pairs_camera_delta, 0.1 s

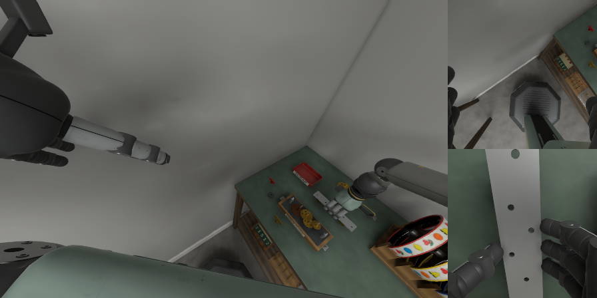R 516 281 698, -4 69 72, -86 34 -37, 36, tips 0 -28 145, 23 26 146, 0 26 146, -23 26 146. L -163 2 210, 6 30 95, 99 11 -10, 126, tips 0 76 145, 23 -74 147, 0 -74 147, -23 -74 147. Base. Camera 750, 0 -67 -74

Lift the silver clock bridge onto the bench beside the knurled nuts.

R: position x=+1 y=+2 z=+4 rotation rx=+0.0 ry=+0.3 rz=-0.3 grip=-14 thumb thumb_x=+0 thumb_y=+7 thumb_z=-2 index index_x=+0 index_y=-4 index_z=-1 middle middle_x=+0 middle_y=-4 middle_z=-1 ring ring_x=+0 ring_y=-4 ring_z=-1 | L: position x=+0 y=+0 z=+0 rotation rx=+0.0 ry=+0.0 rz=+0.0 | base forward=+0 left=+0 turn_left=+0.0
